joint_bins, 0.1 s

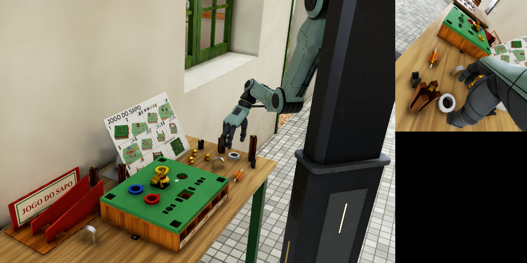R joints 3 18 68 33 -105 -118, 503 76 87, 0 1 -100, -47 88 1, 83, tips 19 5 149, 31 107 150, 8 107 150, -14 48 79. Torso joints 834. Base. Camera -943 704 857, 87 -27 -42, -28 -96 4

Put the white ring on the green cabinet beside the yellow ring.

128 129 126 128 128 127 184 128 128 128 128 128 128 128 128 128 128 128 128 128 128 128 128
